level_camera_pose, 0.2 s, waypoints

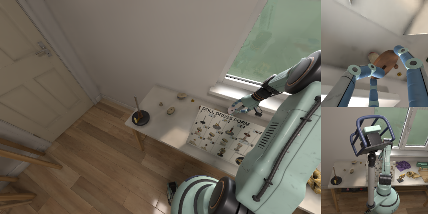R 512 599 427, -16 99 6, -85 -17 51, 66, tips 0 13 128, 49 25 154, -49 25 154. Base. Camera 790, 0 79 61, 100 0 0
R628650357484599506415483551066t500500500i500500500m500500500 B500500500

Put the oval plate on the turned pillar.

R616646362486599507422484560051i493499500m507499500
